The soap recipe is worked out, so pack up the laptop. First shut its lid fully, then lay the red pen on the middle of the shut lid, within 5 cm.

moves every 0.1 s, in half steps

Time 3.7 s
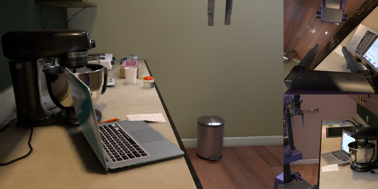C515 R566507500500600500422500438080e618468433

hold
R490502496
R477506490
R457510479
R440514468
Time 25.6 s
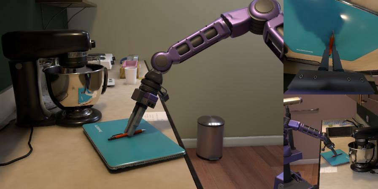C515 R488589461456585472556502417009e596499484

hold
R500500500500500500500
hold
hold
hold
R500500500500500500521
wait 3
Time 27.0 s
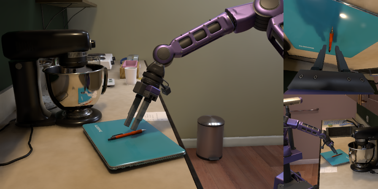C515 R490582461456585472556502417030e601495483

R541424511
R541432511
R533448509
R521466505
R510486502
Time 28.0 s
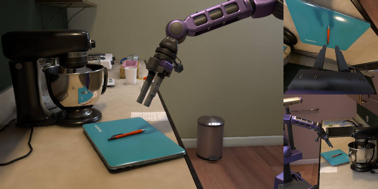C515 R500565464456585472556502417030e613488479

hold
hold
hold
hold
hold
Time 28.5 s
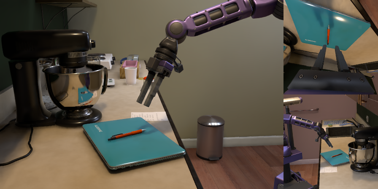C515 R500565464456585472556502417030e613488479

done
